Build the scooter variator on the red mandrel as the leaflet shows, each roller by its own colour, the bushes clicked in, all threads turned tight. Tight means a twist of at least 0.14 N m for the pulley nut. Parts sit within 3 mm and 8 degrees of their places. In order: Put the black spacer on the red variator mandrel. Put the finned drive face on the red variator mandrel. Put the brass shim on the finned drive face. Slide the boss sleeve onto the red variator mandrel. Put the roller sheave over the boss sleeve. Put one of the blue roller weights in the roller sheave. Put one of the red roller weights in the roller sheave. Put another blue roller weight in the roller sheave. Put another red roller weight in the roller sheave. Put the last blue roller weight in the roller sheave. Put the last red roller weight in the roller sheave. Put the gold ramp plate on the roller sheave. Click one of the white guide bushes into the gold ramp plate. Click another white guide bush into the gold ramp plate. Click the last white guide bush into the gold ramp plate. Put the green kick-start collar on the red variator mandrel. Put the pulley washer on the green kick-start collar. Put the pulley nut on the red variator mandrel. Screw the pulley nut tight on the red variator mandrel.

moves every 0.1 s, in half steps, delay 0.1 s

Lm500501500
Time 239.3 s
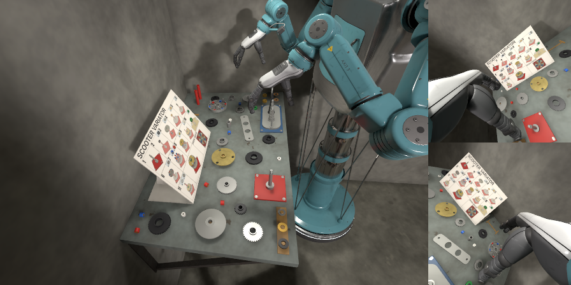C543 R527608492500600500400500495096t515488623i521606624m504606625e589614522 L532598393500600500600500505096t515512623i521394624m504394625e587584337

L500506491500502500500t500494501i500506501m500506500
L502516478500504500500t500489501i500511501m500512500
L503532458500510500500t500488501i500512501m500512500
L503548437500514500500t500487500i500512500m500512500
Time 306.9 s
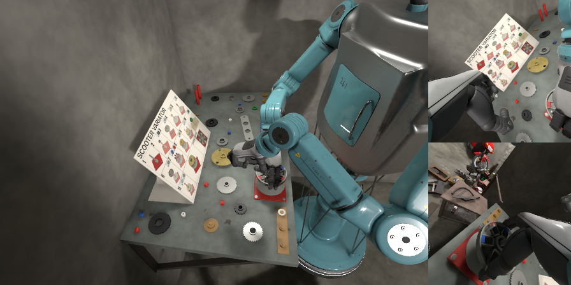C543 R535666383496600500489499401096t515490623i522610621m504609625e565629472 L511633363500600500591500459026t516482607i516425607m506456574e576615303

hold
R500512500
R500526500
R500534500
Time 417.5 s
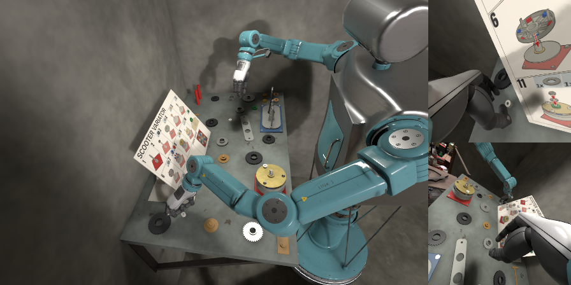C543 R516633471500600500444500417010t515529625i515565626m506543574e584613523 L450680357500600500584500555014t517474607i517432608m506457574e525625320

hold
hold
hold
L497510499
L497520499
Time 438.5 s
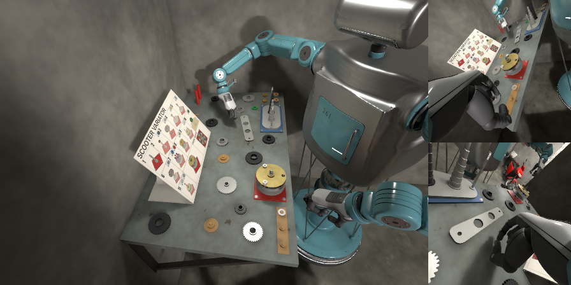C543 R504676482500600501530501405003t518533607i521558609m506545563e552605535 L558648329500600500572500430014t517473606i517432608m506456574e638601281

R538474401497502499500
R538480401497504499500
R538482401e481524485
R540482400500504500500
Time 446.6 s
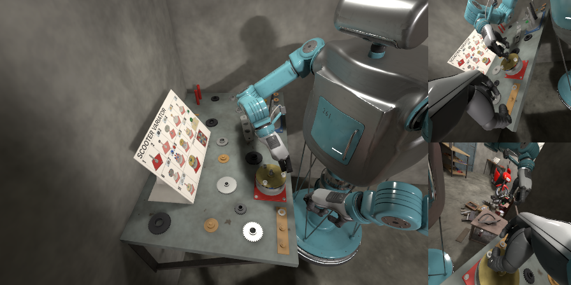C543 R545648380529596503518497402015t517526606i517568608m506543574e521633465 L558648329500600500572500430014t517473606i517432608m506456574e638601281

R500412500
R500432500
R500456500
R500478500
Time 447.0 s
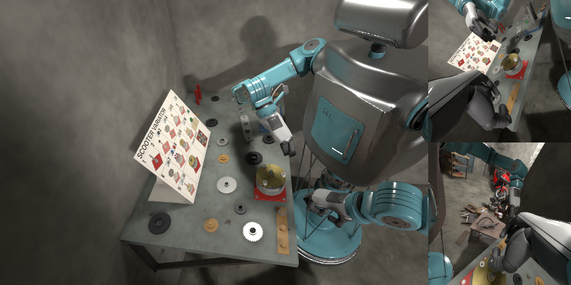C543 R545631380529596503518497402015t517526606i517568608m506543574e517625461 L558648329500600500572500430014t517473606i517432608m506456574e638601281

hold
hold
hold
B500501497
B498505486
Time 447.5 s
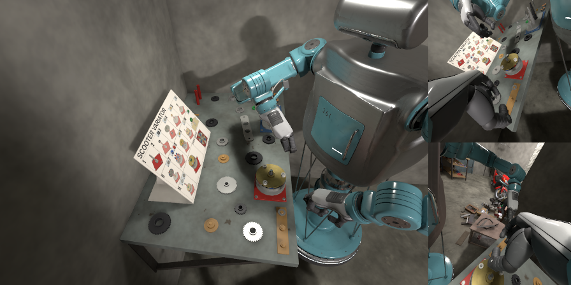C543 R545629380529596503518497402015t517526606i517568608m506543574e517624461 L558648329500600500572500430014t517473606i517432608m506456574e638601281

B496511472
B495517458
B494522446
B492526437
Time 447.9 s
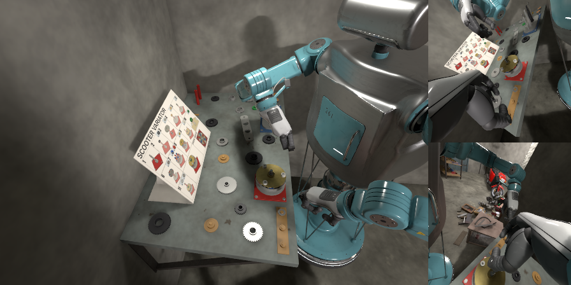C543 R545629383529596500508497400015t517526606i517568608m506543574e527624468 L553648331500600500565500424014t517473606i517432608m506456574e626601274

B492528431
B492529428
B492528428
B492527431
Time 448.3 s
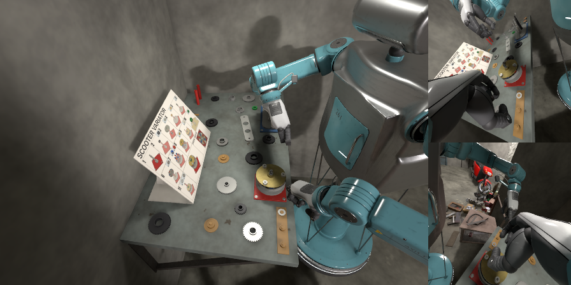C543 R546629390529596494487497401015t517526606i517568608m506543574e547624477 L543648337500600500547500412014t517473606i517432608m506456574e602601267

B493525438
B494521448
B495516460
B496510473
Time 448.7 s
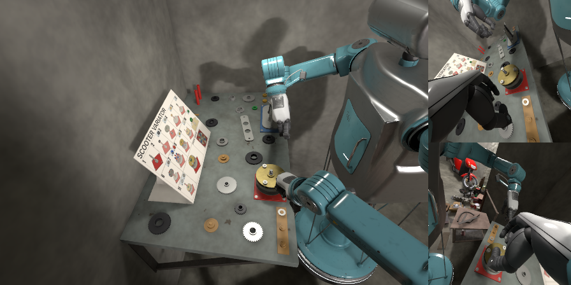C543 R549629395527596489470497405015t517526606i517568608m506543574e564624480 L536648344500600500531500405014t517473606i517432608m506456574e584601264

B498504487
hold
hold
hold
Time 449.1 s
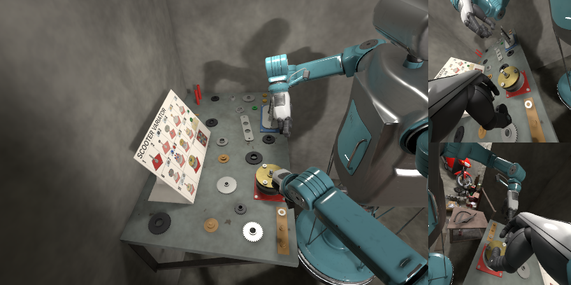C543 R549629397527596488466497406015t517526606i517568608m506543574e566624481 L535648346500600500527500404014t517473606i517432608m506456574e581601264

hold
R495508516501500502500t500499500i500502500
R489516535502498504500t499493501i499507500
R482528561503496505500
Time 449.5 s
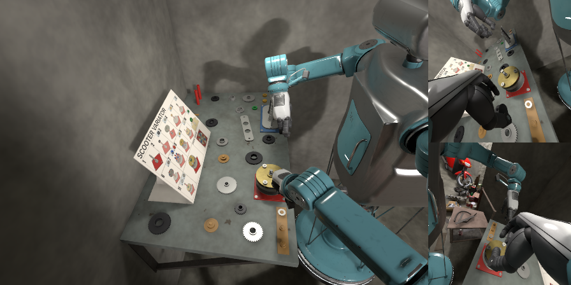C543 R549630399526596488467497406016t517525606i517569608m506543574e567625483 L535648346500600500527500404014t517473606i517432608m506456574e581601264

R477536580505496509500t499495500
R472542594504496512500
R475544599504496512500
R478540604505496509500
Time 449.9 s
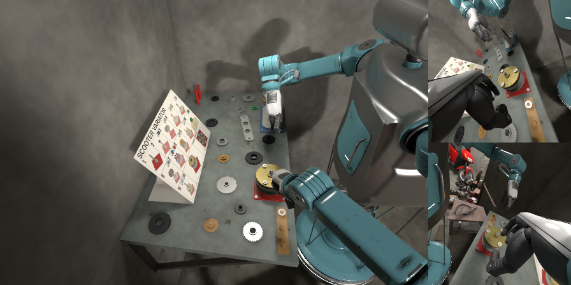C543 R544638416520598491470497405025t516519607i516575608m506543574e577628495 L535648346500600500527500404014t517473606i517432608m506456574e581601264

R481536605505496509500
R483532606505496509500
R489530608504496507500
R491530608504496507500
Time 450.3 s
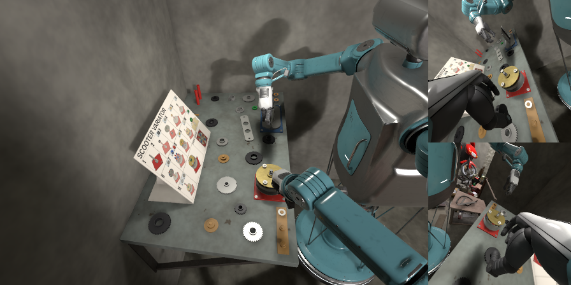C543 R539646439514599494472498404025t516519607i516575608m506543574e588628507 L535648346500600500527500404014t517473606i517432608m506456574e581601264

R491528608504496507500
R492524610503496505500
R495524611503498505500
R497524610503498505500
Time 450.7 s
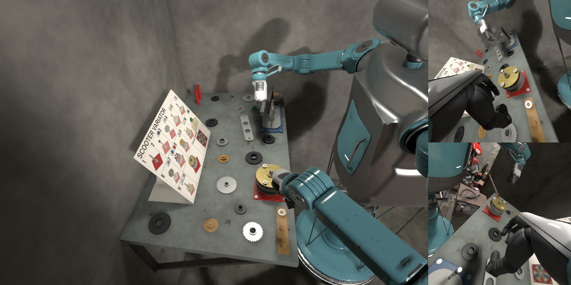C543 R538651462509599496475498403025t516519607i516575608m506543574e599626514 L535648346500600500527500404014t517473606i517432608m506456574e581601264

R497524610503498505500
R495524611503498505500
R497528610505496504500
R498534607505496504500
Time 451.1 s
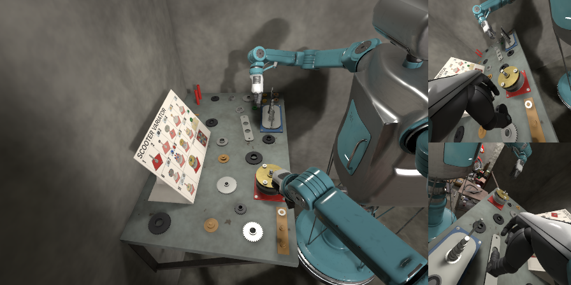C543 R537656485505600497476498403025t516519607i516575608m506543574e605624518 L535648346500600500527500404014t517473606i517432608m506456574e581601264

R498540605503498505500
R497550601503498505500
R496558592503498505500
R497568572505498504500
